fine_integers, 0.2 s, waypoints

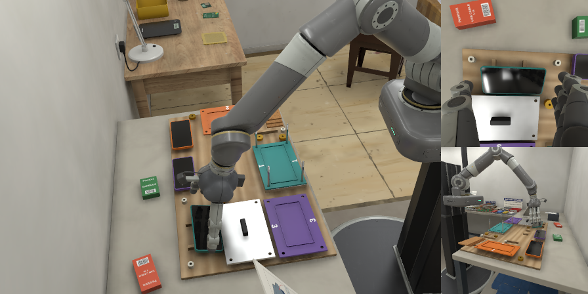R 667 249 71, 27 0 -96, 14 -99 3, 152, tips 0 -97 173, 30 95 175, 0 95 176, -30 95 175. Base. Camera 560 1025 966, 6 -76 -65, -100 -2 -7
66712,24879,7081,30893,2250,4227,15230,0,-9705,17330,3034,9489,17544,0,9515,17586,-3034,9508,17506,0,0,0

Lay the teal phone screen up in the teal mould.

66768,24882,6316,30894,2254,4227,15230,0,-9768,17362,3034,9543,17530,0,9507,17593,-3034,9532,17515,-11,0,-1
